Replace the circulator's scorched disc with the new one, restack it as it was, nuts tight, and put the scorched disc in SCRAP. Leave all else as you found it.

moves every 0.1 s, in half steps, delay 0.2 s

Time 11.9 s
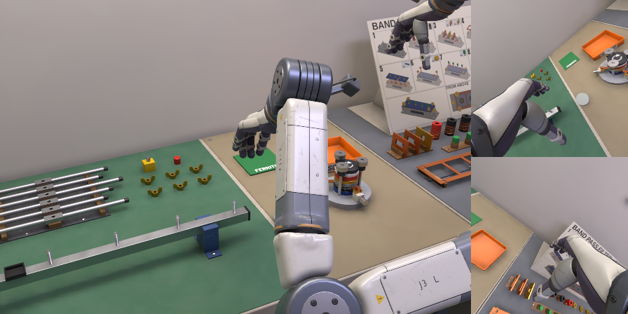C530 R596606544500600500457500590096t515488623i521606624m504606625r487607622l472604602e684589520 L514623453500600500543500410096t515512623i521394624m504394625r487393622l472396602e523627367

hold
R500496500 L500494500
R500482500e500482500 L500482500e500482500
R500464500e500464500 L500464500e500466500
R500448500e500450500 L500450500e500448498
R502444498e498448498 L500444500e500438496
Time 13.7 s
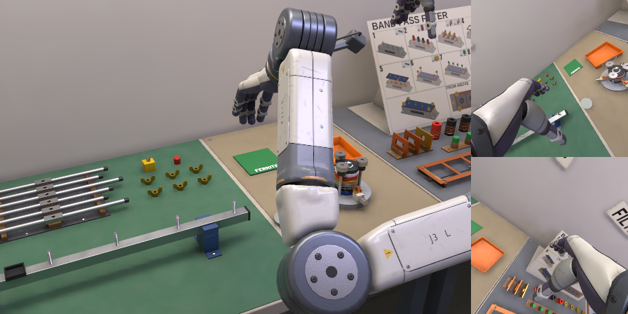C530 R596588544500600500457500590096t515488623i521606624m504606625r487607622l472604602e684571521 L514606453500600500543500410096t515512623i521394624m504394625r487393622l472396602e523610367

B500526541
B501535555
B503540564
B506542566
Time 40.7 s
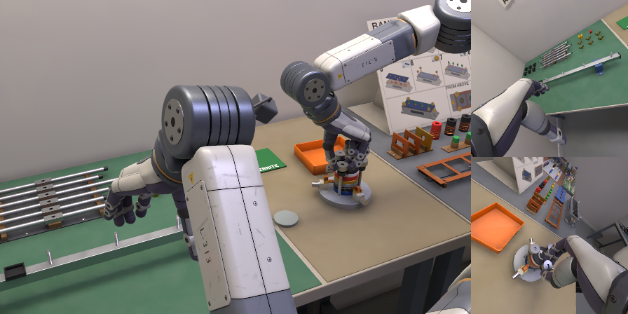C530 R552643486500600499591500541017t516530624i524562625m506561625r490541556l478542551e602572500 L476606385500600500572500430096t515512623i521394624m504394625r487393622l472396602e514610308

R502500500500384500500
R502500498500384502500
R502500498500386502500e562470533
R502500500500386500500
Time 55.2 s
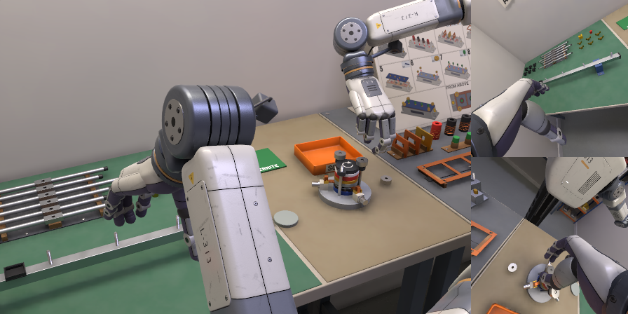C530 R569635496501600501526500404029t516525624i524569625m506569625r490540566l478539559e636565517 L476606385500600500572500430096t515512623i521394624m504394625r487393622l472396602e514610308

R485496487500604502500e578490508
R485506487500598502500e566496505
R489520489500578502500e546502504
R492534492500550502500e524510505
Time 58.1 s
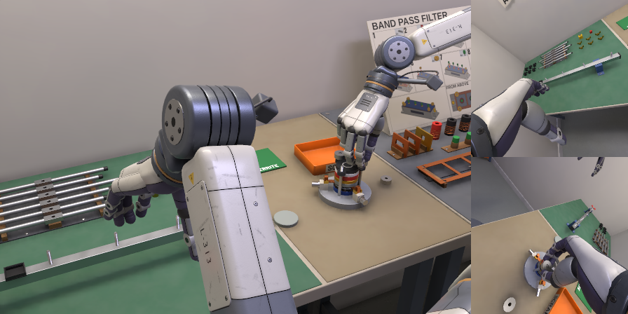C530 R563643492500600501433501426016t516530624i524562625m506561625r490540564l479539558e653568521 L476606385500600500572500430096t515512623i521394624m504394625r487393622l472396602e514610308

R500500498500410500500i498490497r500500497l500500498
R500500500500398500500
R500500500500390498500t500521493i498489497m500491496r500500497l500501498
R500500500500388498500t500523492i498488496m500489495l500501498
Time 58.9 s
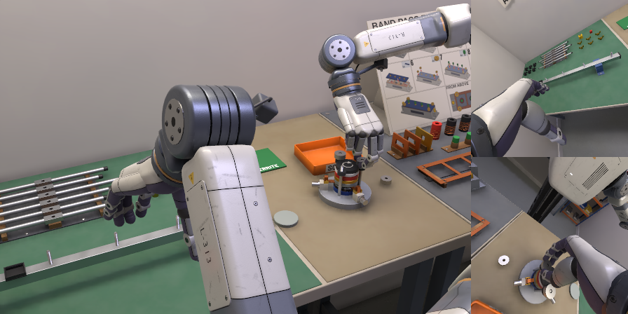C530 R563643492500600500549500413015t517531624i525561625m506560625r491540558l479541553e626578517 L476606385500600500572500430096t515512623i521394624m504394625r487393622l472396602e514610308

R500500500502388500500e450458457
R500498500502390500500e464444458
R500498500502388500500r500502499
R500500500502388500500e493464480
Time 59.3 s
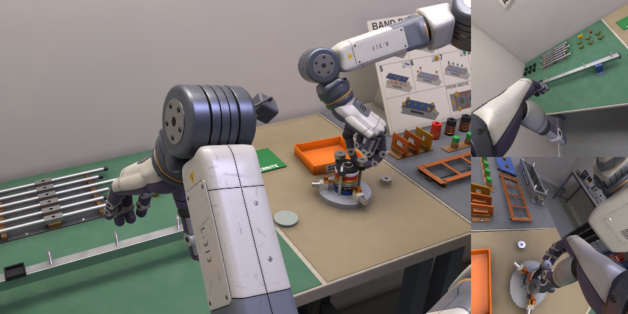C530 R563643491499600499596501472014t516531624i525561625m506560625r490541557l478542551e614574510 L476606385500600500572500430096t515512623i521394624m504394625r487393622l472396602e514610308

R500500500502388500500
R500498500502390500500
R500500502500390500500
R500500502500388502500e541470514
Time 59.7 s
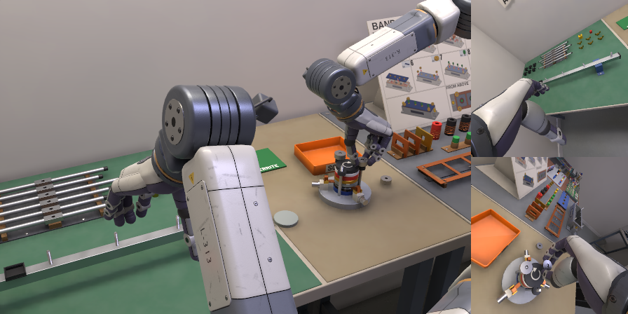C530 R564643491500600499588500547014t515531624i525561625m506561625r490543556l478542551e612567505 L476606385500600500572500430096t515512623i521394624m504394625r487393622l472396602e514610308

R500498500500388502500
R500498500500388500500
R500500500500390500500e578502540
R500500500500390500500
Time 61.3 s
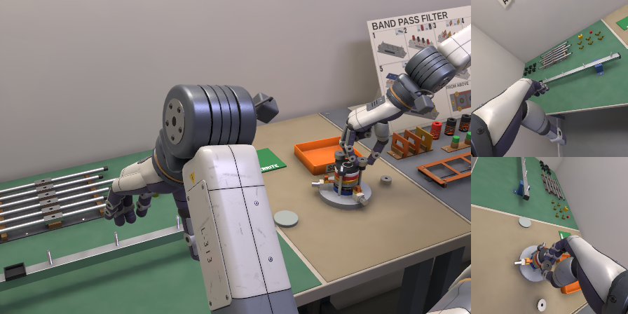C530 R564643492500600500401500517015t515531624i524561625m506561625r490543556l478542551e659568521 L476606385500600500572500430096t515512623i521394624m504394625r487393622l472396602e514610308

R498498500500512500500t501513496i498494498m500494497e492492498
R498498500500526500500t499500500i500499500m500499500
R500498500500552500500t500498500i500502500m500502500
R500496500500574498500t500496500i500504500m500504500
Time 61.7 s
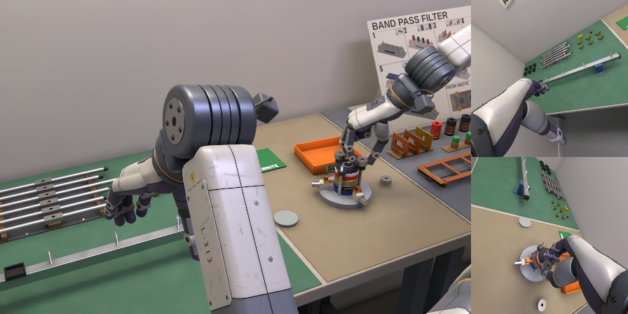C530 R564643492500600500402500519015t515531624i524561625m506561625r490543556l478542551e659568521 L476606385500600500572500430096t515512623i521394624m504394625r487393622l472396602e514610308

R500498500500594498500t501495500i500506500m500507500r500499502l500499501e419476482
R500500500500608500500i499506500m500506500r500497503l500500503
R498500498502612500500t501498500i500504500r500498506l500499504e388476464
R498500498502614498500m500501500r500499504
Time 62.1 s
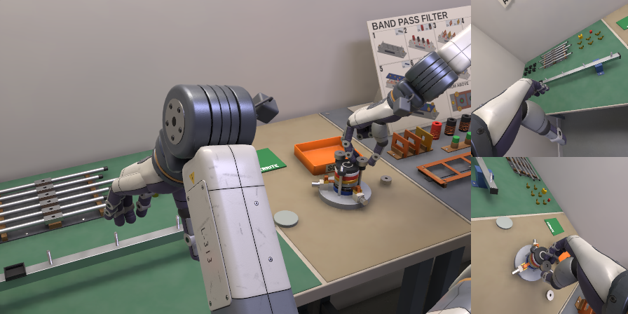C530 R564642492501600499416501554022t514527624i524564625m506564625r490543556l478542551e649565519 L476606385500600500572500430096t515512623i521394624m504394625r487393622l472396602e514610308

R500500500500616498500t500501500r500500503l501498505
R502500500500616498500r500500502l501498503e410504462
R502502500500616498500r500500502l501499503
R500502498500614498500r500500502l500500502e432502463
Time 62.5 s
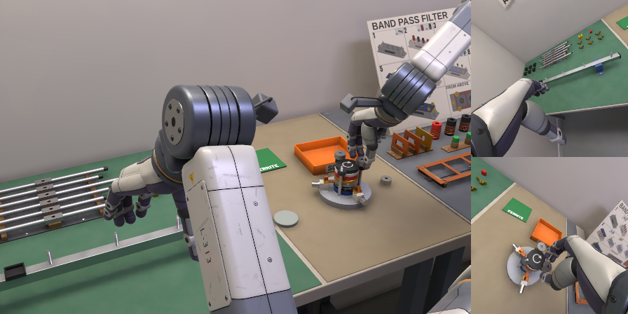C530 R563642492499600499487501599029t515524624i524569625m506569625r490541561l478540556e629562513 L476606384500600500572500430096t515512623i521394624m504394625r487393622l472396602e514610307

R500502498500614498500r500500502e444496463
R500498500500614500500r500500502l500500501
R500498500500614500500r500500502
R500500500500614500500
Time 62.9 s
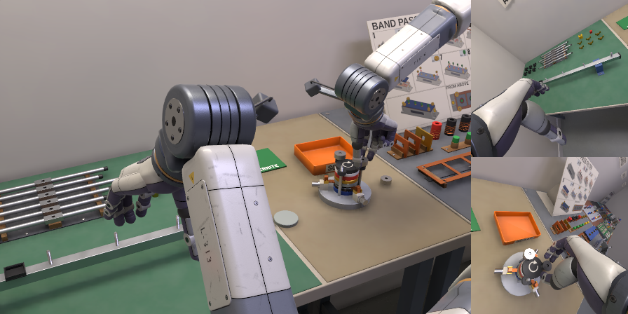C530 R563642492500600500562501578029t515525624i524569625m506569625r490540564l478539559e615563506 L476606385500600500572500430096t515512623i521394624m504394625r487393622l472396602e514610308

R500502500500612500500e496522508
R500502502500612500500
R502500500498614500500
R502500500498614500500
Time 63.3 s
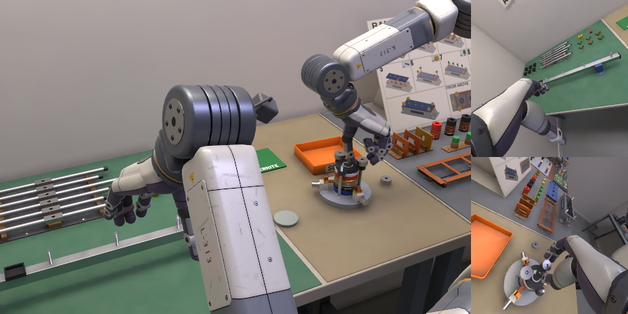C530 R563642491499600500599501511029t515525624i524569625m506569625r490540566l478539559e611567505 L476606385500600500572500430096t515512623i521394624m504394625r487393622l472396602e514610308

R502500502500614500500
R500500502500614500500
R500500500500612500500
R502500500500614502500
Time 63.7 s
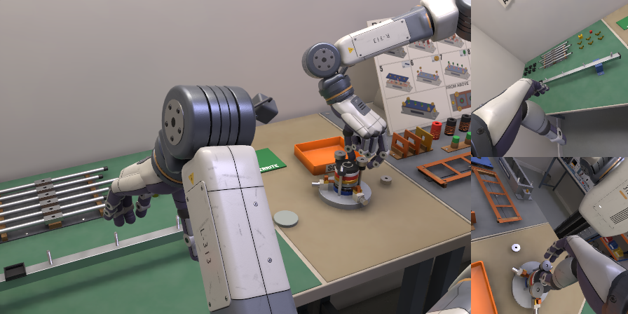C530 R563642492500600500577500436029t515525624i524569625m506569625r490540566l478539559e618571511 L476606385500600500572500430096t515512623i521394624m504394625r487393622l472396602e514610308

R502500500500614502500
R502498500500614502500e595474521
R502500498500614502500
R502502498500610502500e592482511
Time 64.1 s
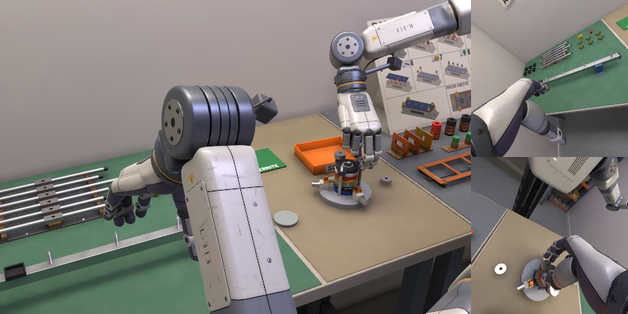C530 R563642492500600501509501400029t515525624i524569625m506569625r490540566l478539559e634570518 L476606385500600500572500430096t515512623i521394624m504394625r487393622l472396602e514610308

R502502498500596502500e578492508
R500500500500576502500e558494503
R500500500500546502500
hold
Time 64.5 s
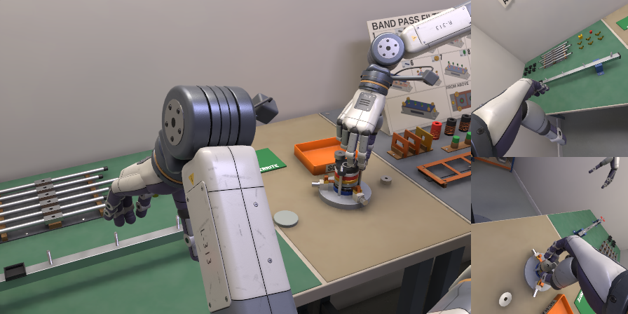C530 R564643492501600500438501421029t515525624i524569625m506569625r490540566l478539559e651565520 L476606384500600500572500430096t515512623i521394624m504394625r487393622l472396602e514610308

hold
hold
hold
Rt500505500i499495500m500495500
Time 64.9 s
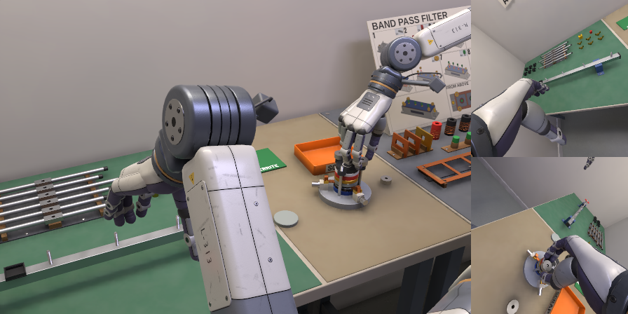C530 R564643492500600500423500436029t515525624i524569625m506569625r490540566l478539559e655564520 L476606385500600500572500430096t515512623i521394624m504394625r487393622l472396602e514610308

R500500498500498500500
Ri500495500m500495500
R500502500500496500500i500495500m500495500
Rt500499500i500495500m500495500
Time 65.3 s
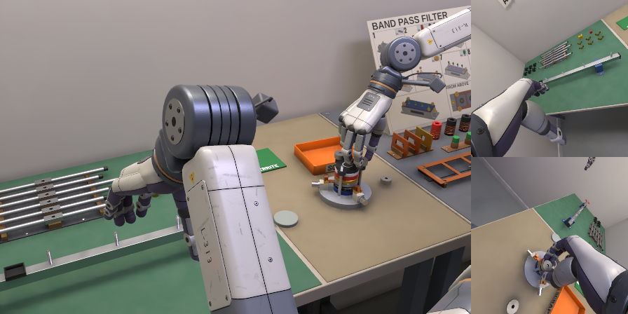C530 R564643492500600500424500435021t515528624i523565625m506565625r490540566l478539559e655564520 L476606385500600500572500430096t515512623i521394624m504394625r487393622l472396602e514610308

R500500500500496500500i500495500m501500500
R500500500500488498500t500503499i500499499m500498499
R502502500500474498500t501510498i499497499m500496498r500500499l500500499
R502502502500450500500t501515496i499496498m499493497r500500497l501500497
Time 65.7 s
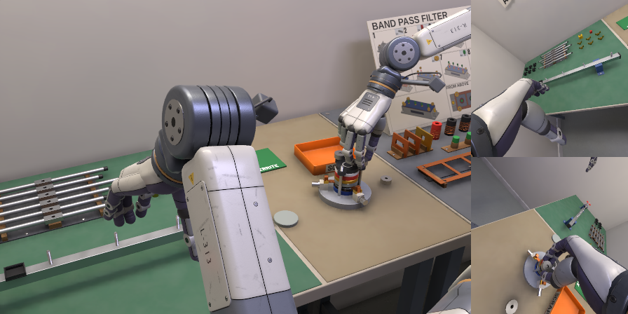C530 R563643491500600500426500433020t515527625i524561626m506563626r490540566l478539559e655565520 L476606384500600500572500430096t515512623i521394624m504394625r487393622l472396602e514610308

R500500500500426500500t501511498m500494498
R500500500500406500500t500509498r500500497
R498500500500394500500r500500497l501500498
R500500500500388500500l501500498
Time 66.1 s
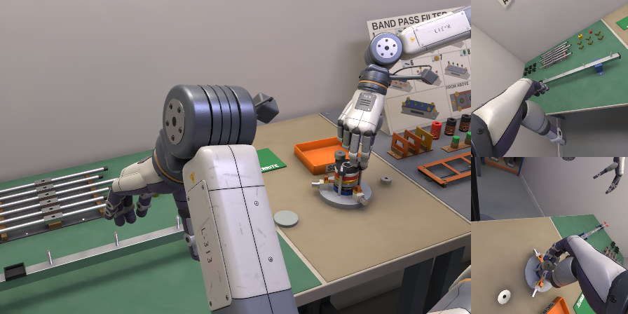C530 R564643492500600501458501409017t516530624i524561625m506562626r490540563l479539557e650571522 L476606385500600500572500430096t515512623i521394624m504394625r487393622l472396602e514610308

R500500500500386498500t499511497i499494499m500493498r500500497l500500498
R500500500500386498500t499513496i499494498m500493497r500500497l500500498
R500500498500386498500t499514496i499493498m499492497l500500498
R500500500500388500500r500501497l500501498e426498464
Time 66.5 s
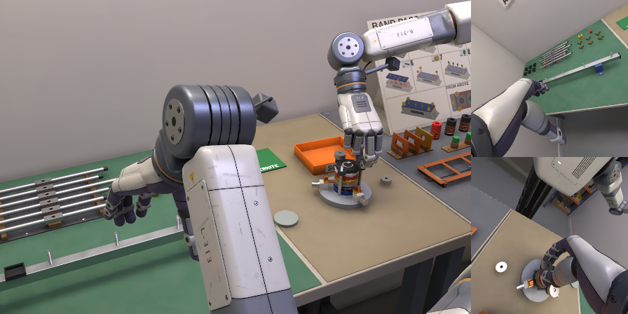C530 R564643492499600500533500406016t516530624i524561625m506562626r490540560l479539555e633577520 L476606385500600500572500430096t515512623i521394624m504394625r487393622l472396602e514610308

R500500498502386500500i499494498l500501498e436482461
R500500498502386500500m500493497e446462457
R500500498502386500500e456444454
R500500498502386500500t498514496r499501499l500501499e470446460
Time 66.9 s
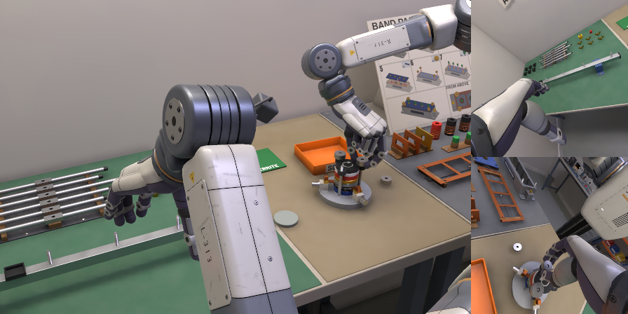C530 R564643492499600500590501456016t517530624i524561625m506561625r490541557l479540552e618577513 L476606385500600500572500430096t515512623i521394624m504394625r487393622l472396602e514610308

R500500498502386500500
R500500500502386500500
R500500500500386500500
R500500498500386500500e526470503
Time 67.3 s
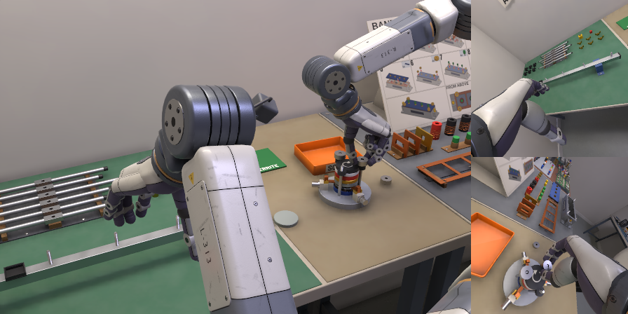C530 R564643492500600499594501533016t517530624i524561625m506562625r490542556l478541551e612568506 L476606385500600500572500430096t515512623i521394624m504394625r487393622l472396602e514610308

R502500498502386500500
R502500498502384502500
R502500498500384502500
R502500500500386500500
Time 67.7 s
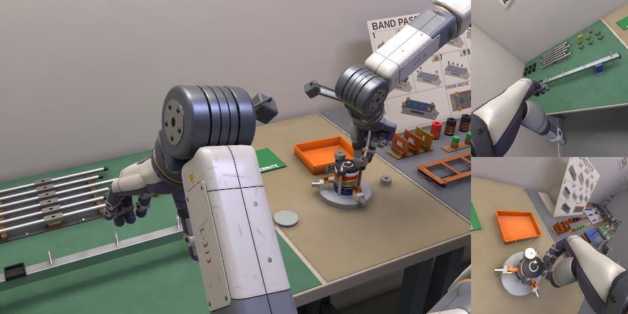C530 R563643492500600500543500590016t516530624i524561625m506562626r490542556l478541551e616563506 L476606385500600500572500430096t515512623i521394624m504394625r487393622l472396602e514610308

R502500500500386500500
R502500500500386502500
R502500500498386502500
R502500500498386502500t498514496r500501500
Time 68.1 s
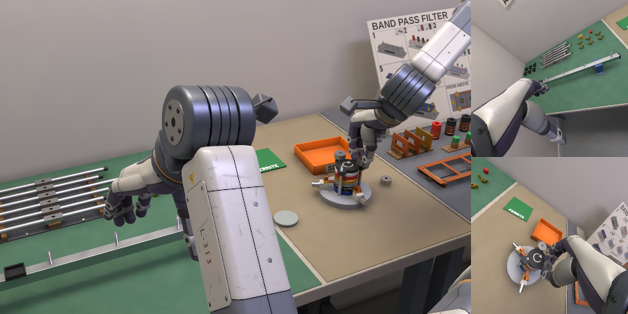C530 R563643492501600500466500594016t516530624i524561625m506562626r490542556l478541551e630561513 L476606384500600500572500430096t515512623i521394624m504394625r487393622l472396602e514610308

R502500500498388502500e607524525
R502500500500400502500
R502500500500420504500
R502500500498452504500
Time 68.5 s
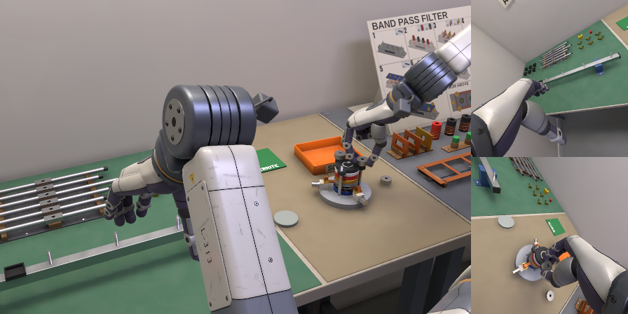C530 R563643491502600500410501544016t516530624i524561625m506562625r490542556l478541551e651565520 L476606385500600500572500430096t515512623i521394624m504394625r487393622l472396602e514610308

hold
hold
hold
hold
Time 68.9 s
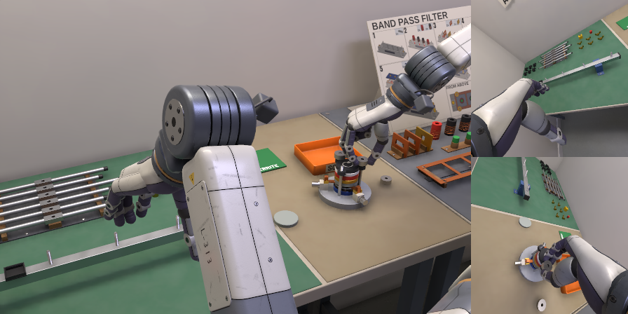C530 R564643491500600500401500517016t516530624i524561625m506562625r490543556l478541551e659567521 L476606385500600500572500430096t515512623i521394624m504394625r487393622l472396602e514610308

Rt497511497i499495499
R500500502500500500500t497509497i499497499m500494498
Rt497510497i499496499
Rt498512496i499495498m500493497
Rt498513496
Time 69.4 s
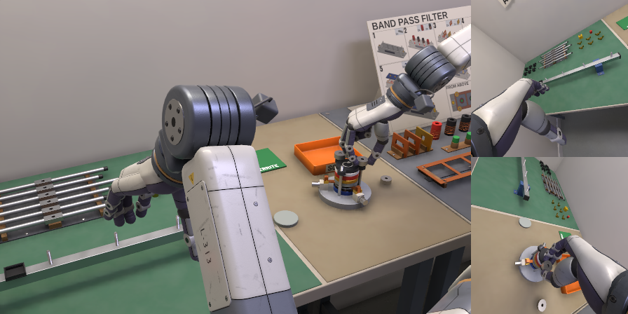C530 R564643491500600500401500517017t515530624i524561625m506562626r490543556l478541551e659567521 L476606384500600500572500430096t515512623i521394624m504394625r487393622l472396602e514610308

Rt498514496i499494498m500492497
hold
R500500500500502500500t499510497i499496499m500494498
R500498500500510500500t500503499i500499500m500498499
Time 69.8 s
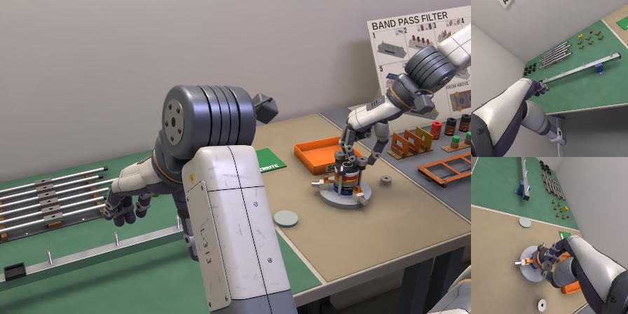C530 R564643491500600500401500517016t515530624i524561625m506562626r490543556l478541551e659567521 L476606384500600500572500430096t515512623i521394624m504394625r487393622l472396602e514610308

R500498502500524500500t500499500i500501500m500501500
R502498502500550500500t500497500i500503500m500503500e470488495
R502498500500574500500t500495500i500505500m500505500
R500498498500594500500
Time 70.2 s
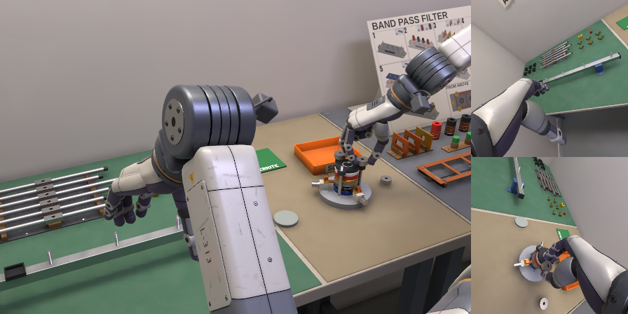C530 R564642492500600500404500528019t515529624i524562625m507564626r490543556l478541551e658567521 L476606385500600500572500430096t515512623i521394624m504394625r487393622l472396602e514610308

R498500500500606500500t500498500e399474475
R498500500500612500500i500502500r500499502l500499501
R498500500500614500500r500497503l500499503
R500500498500614498500m500500499r500498506l501497504e398494459
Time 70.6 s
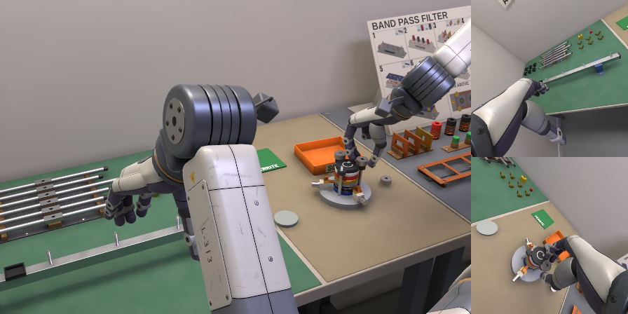C530 R564642492500600499441500581028t515525624i524566625m507568626r490543556l478541551e644563518 L476606385500600500572500430096t515512623i521394624m504394625r487393622l472396602e514610308

R500500498500614498500r500499504l501499506
R500502498500614498500r500500503l500500504
R500502498498614498500r500500502l500500503e434504465
R500502498498614498500r500500502e446494463
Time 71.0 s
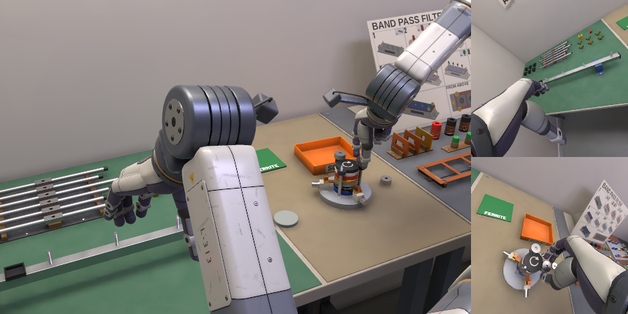C530 R564642492499600500517500599028t515525624i524568625m507568625r490540562l479539556e624562511 L476606385500600500572500430096t515512623i521394624m504394625r487393622l472396602e514610308

R500500500500614500500i500501500r500500502l501500502
R500500500500614500500r500500502
R500500500500612500500r500500502
R500500500500614500500r500500502e496522508
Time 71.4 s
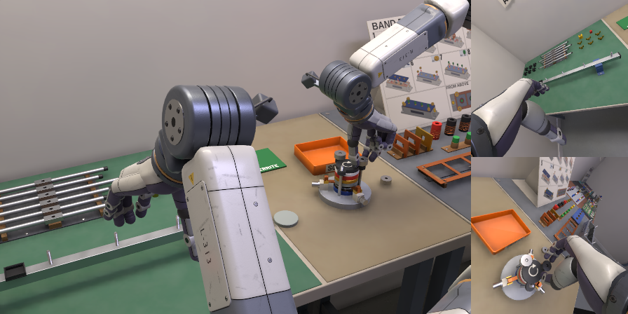C530 R564642491500600500582500557028t515525624i524568625m507568625r490540564l479539559e613563505 L476606384500600500572500430096t515512623i521394624m504394625r487393622l472396602e514610308

R500500500500612500500
R502500500500614500500
R502502500500612500500
R500500502500614500500
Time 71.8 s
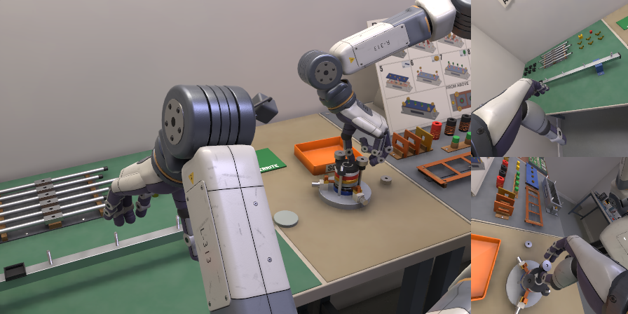C530 R564642491500600500598500481028t515525624i524569625m507568625r490540566l479539559e612568506 L476606385500600500572500430096t515512623i521394624m504394625r487393622l472396602e514610308

R500500502500612500500
R502500502500614502500
R502500500500614502500
R502500500500614502500
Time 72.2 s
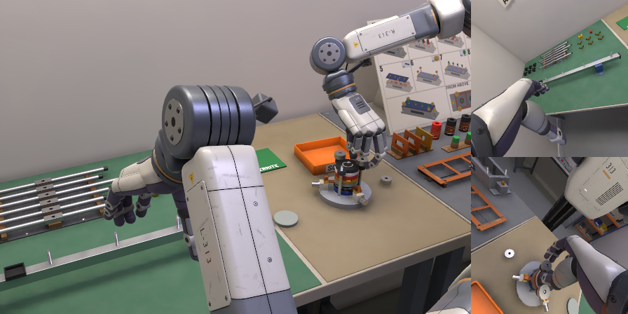C530 R563642492500600501556501417028t515525624i524569625m507568625r490540566l479539559e621570513 L476606385500600500572500430096t515512623i521394624m504394625r487393622l472396602e514610308

R500498500500614502500
R502500500500614502500
R502502498500610502500e593488513
R502502498500596502500e582498510
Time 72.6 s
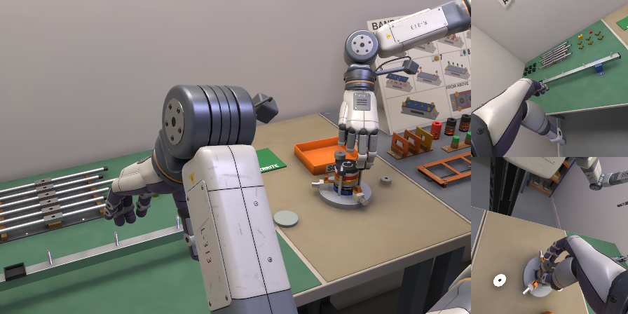C530 R564642492501600501479501402028t515525624i524569625m507568625r490540566l479539559e639568519 L476606385500600500572500430096t515512623i521394624m504394625r487393622l472396602e514610308

R500500498498578502500e558500505
R500498498500546502500
R500500498e514500501
R498500500500502500500
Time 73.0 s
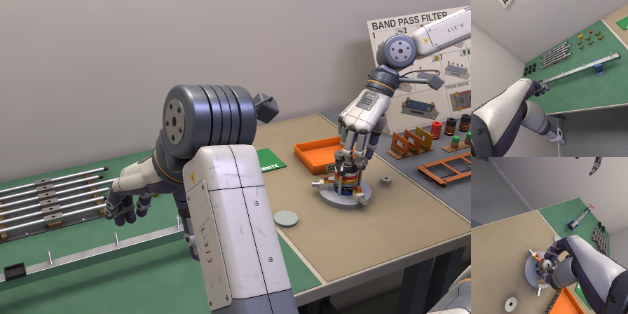C530 R564642492500600500426500433028t515525624i524569625m507568625r490540566l479539559e654566520 L476606385500600500572500430096t515512623i521394624m504394625r487393622l472396602e514610308

R500502500
hold
hold
Rt500505500i500495500m500496500
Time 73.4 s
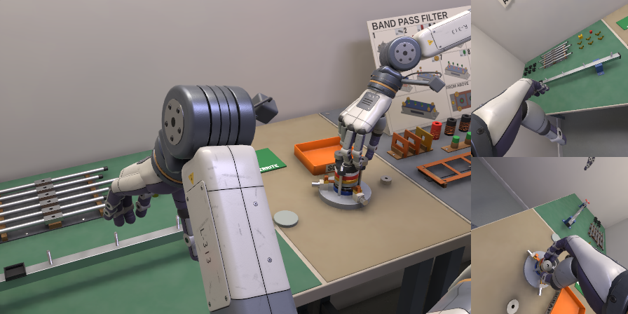C530 R564643492500600500424500435028t515525624i524569625m507568625r490540566l479539559e656566520 L476606385500600500572500430096t515512623i521394624m504394625r487393622l472396602e514610308

R500500498500498500500
Ri500495500m500496500
R500500500500496500500i500495500m500496500
Rt500499500i500495500m500496500
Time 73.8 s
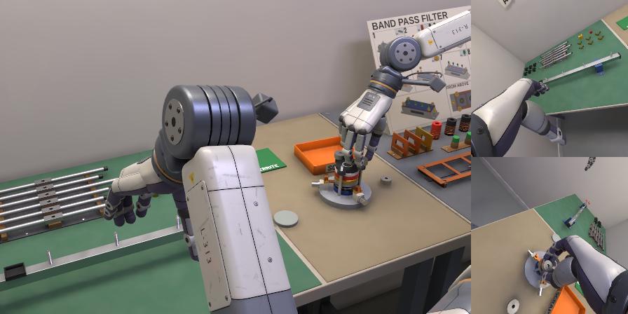C530 R564643491500600500424500434021t515528624i524565625m507565625r490540566l479539559e656567521 L476606385500600500572500430096t515512623i521394624m504394625r487393622l472396602e514610308

R500500500500496500500i500494500m499500500
R500500500500488500500t500504499i499498499m500499499
R500502502500474500500t501510498i499497499m500497499r500500498l500500499
R500502502500450500500t501513497i499497498m500495498r500500497l500500497
